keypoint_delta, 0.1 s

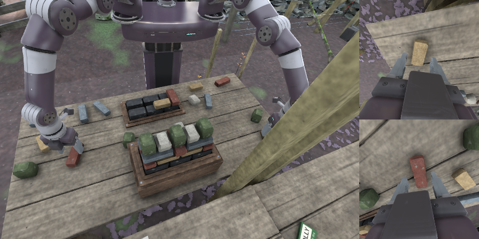R -372 655 327, 0 100 0, -100 0 -4, 61. L 487 656 453, 0 100 1, -100 0 -2, 62. Base. Camera 1513, 7 79 61, 100 -8 0

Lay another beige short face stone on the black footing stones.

R500500500500499500500500500 L500500500496500498505500498 B500500500
